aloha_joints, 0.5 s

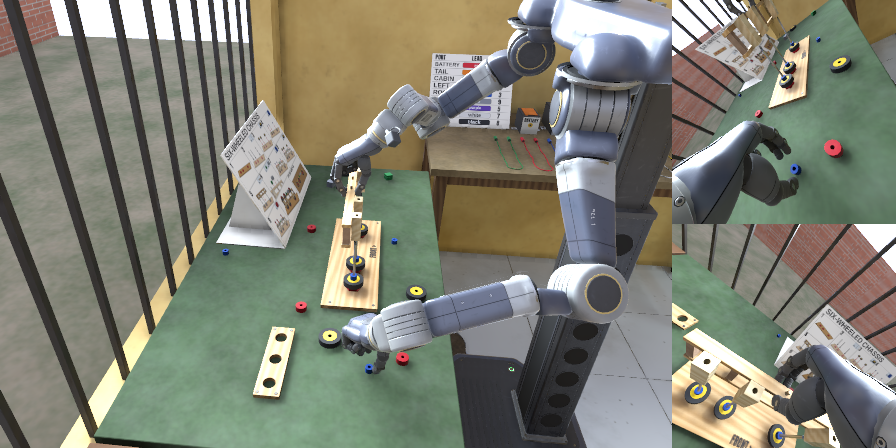R joints 11 49 -69 99 14 -96 63, 486 11 214, 1 1 -100, 100 0 1, 14, tips 15 31 124, 25 61 125, 7 61 125, -10 43 56, -22 41 51. L joints 85 38 -75 70 78 -77 -86, 415 366 38, 3 -4 -100, -50 86 -5, 34, tips 15 -22 124, 24 -71 125, 6 -71 125, -10 -40 66, -21 -39 60. Torso joints 680. Base. Camera 424 1051 776, 8 -84 -53, -99 -10 1
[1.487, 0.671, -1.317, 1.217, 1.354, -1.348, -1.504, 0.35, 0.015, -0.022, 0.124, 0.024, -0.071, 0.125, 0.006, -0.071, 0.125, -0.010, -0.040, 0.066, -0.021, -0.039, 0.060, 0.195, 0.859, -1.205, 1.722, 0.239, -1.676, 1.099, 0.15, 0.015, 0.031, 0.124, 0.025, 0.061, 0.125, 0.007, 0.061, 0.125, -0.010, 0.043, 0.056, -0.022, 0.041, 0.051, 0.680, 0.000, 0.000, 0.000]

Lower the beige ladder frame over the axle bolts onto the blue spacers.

[1.487, 0.671, -1.317, 1.217, 1.354, -1.348, -1.504, 0.36, 0.015, -0.022, 0.124, 0.024, -0.072, 0.125, 0.006, -0.070, 0.125, -0.010, -0.040, 0.066, -0.021, -0.039, 0.060, 0.202, 0.841, -1.217, 1.715, 0.224, -1.658, 1.099, 0.00, 0.018, 0.053, 0.116, 0.022, 0.049, 0.121, 0.006, 0.051, 0.120, -0.010, 0.043, 0.056, -0.021, 0.041, 0.051, 0.680, 0.000, 0.000, 0.000]
